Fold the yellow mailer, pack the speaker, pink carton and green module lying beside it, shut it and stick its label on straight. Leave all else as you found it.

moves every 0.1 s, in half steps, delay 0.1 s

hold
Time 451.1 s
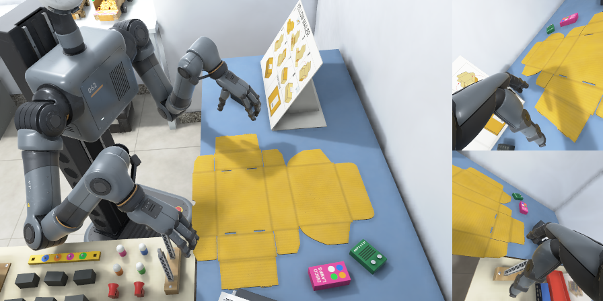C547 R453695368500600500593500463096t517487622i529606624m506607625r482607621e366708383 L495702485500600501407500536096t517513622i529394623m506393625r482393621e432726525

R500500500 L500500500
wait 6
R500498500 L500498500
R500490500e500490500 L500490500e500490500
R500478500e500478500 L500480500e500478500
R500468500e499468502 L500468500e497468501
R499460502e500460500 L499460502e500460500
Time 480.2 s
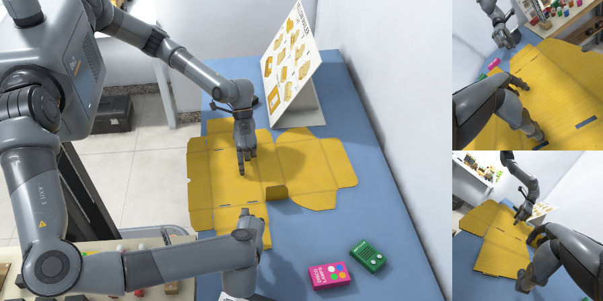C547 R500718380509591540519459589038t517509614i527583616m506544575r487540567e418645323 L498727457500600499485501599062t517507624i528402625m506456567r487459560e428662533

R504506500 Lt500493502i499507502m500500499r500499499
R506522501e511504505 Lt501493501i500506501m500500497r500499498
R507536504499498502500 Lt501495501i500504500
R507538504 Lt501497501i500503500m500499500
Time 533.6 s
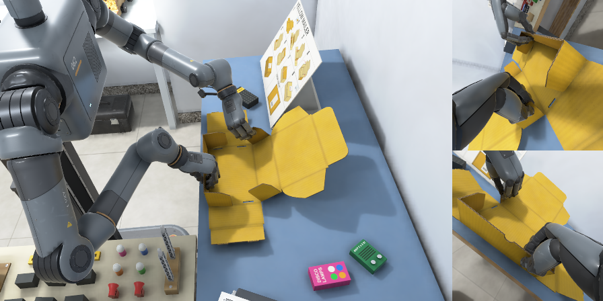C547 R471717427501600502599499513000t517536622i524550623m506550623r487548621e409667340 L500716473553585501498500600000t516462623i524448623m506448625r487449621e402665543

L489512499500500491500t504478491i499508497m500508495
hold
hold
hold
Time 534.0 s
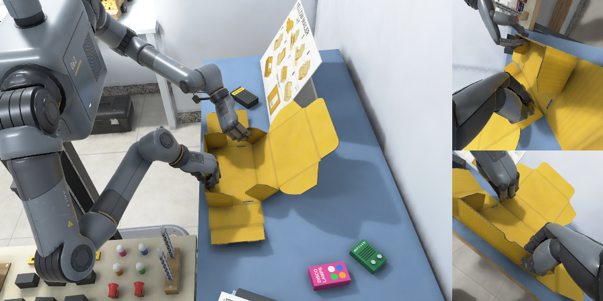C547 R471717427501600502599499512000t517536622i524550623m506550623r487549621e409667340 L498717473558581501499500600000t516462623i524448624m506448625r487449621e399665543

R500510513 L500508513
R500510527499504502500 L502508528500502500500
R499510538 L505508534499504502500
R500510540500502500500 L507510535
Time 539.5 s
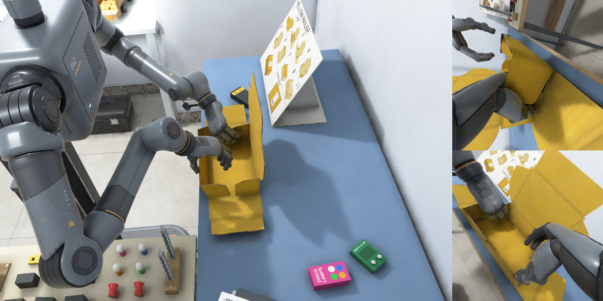C547 R476702427501600504588497548058t517509623i527584625m506584624r484584621e417657331 L490726480564577503495500600000t517461623i524447624m506449624r487450620e387664545

R524488474506466492500
R522488473506468492500
R522490473507468495500
R522492473507468495500
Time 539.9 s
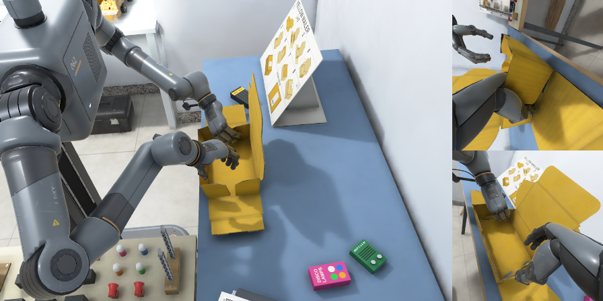C547 R480699423504600509574491566058t517509623i527584625m506584624r484584621e417647324 L490726480564577503495500600000t517461623i524446624m506449624r487450620e387664545

R524490474507468495500
R522490473507466495500
R522490473507466495500
R522492473505468494500
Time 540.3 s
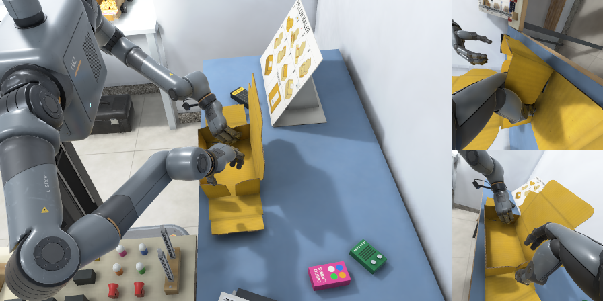C547 R485696416506598516551483584058t517509623i527584625m506584624r484584621e423626317 L490726480564577503495500600000t517461623i524447624m506449624r487450620e387664545

R522494475505472494500
R522494473506476496500
R520502470505480498500
R514508467506482496500
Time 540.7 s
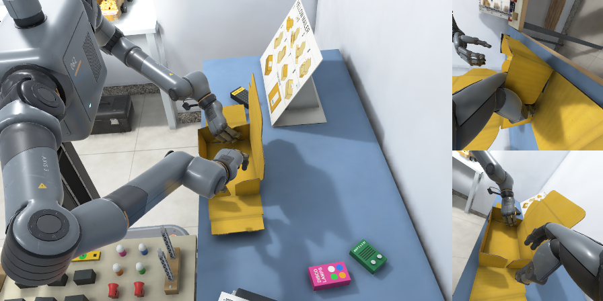C547 R490695410507597522534477591058t517509623i527584625m506584624r484584621e429612318 L490726480564577503495500600000t517461623i524446624m506449624r487450620e387664545

R513510466506484496500
R513520453511484496500
R513532435515484496500
R514542422520486496500
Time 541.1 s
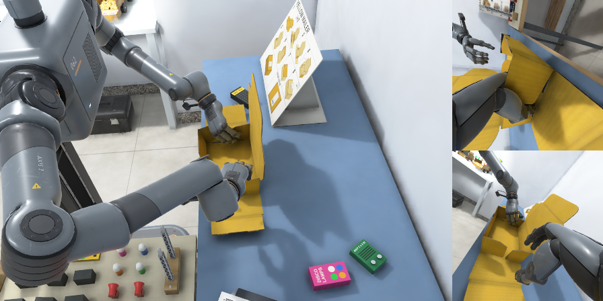C547 R492699401507595529523470593058t517509623i527584625m506584624r484584621e427614317 L490726480564577503495500600000t517461623i524446624m506449624r487450620e387664545

R514546418520488496500
R509532446513494497500
hold
R502502501
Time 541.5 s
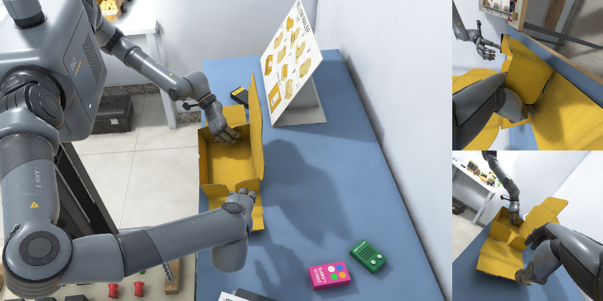C547 R494706388508591541516459590058t517509623i527584625m506584624r484584621e422625317 L490726480564577503495500600000t517461623i524447624m506449624r487450620e387664545

Lt504480492
hold
hold
R504502502
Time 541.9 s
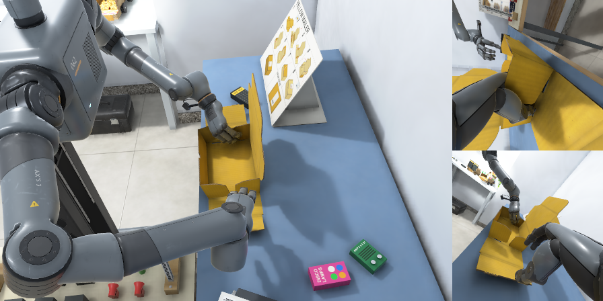C547 R494706388507591540516459590058t517509623i527584625m506584624r484584621e422625317 L490726480564577503495500600000t517461623i524447624m506449624r487450620e387664545

R505504503
hold
hold
hold
R502542501e511524510 L503514504501500498500
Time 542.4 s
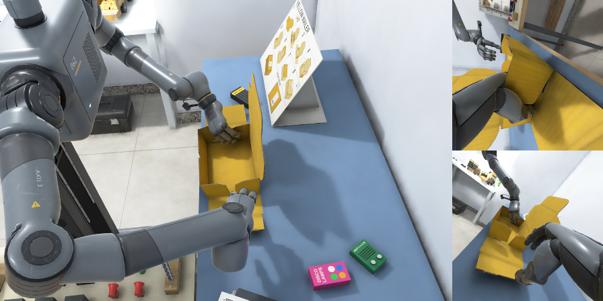C547 R495706388507591540516459590058t517509623i527584625m506584624r484584621e423625317 L490726480564577503495500600000t517461623i524447624m506449624r487450620e387664545

R502582501e517552520 L500514504501500494500
R503578504 L500516504500498491500
R502554505 L501516503501498489500
R499528511 L500516504502500487500
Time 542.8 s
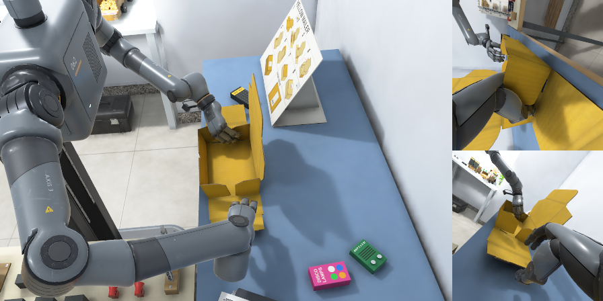C547 R495720388507591540516459590058t517509623i527584625m506584624r484584621e425635321 L490726480568573503495501600000t517461623i524446624m506448624r487449620e384665544

R499508520 L499516506503500486500
R499500524 L499518506503498486500
R499496524 L497520505501498485500t503479491i499511495m500507497r500502499
R502478519 L497522505500500487500
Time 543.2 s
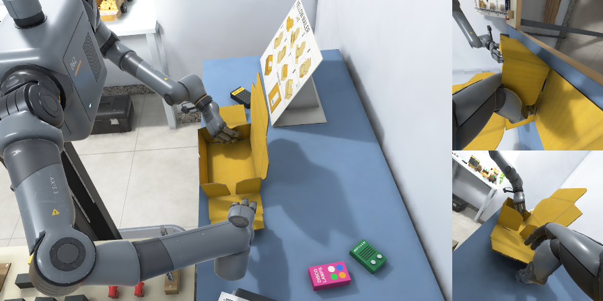C547 R494722392507591540516459590058t517509623i527584625m506584624r484584621e426636322 L490725480573568504495500600000t517461623i524447624m506448625r487449620e381666542

R500458518
R501448521e504464488
R500448527e507462490
R499446533
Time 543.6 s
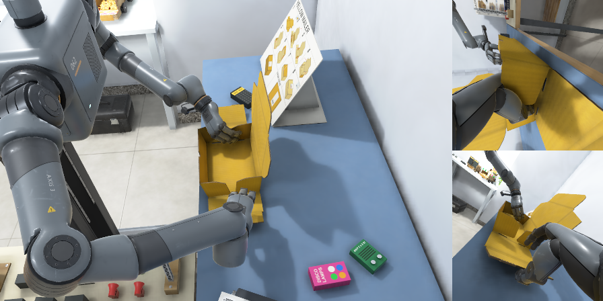C547 R494713397508591540516459590058t517509623i527584625m506584624r484584621e426629320 L490725480574567504495500600000t517461623i524446624m506448625r487449620e381666542

R497444541
R498434557
R496432570
R495444585t501502500
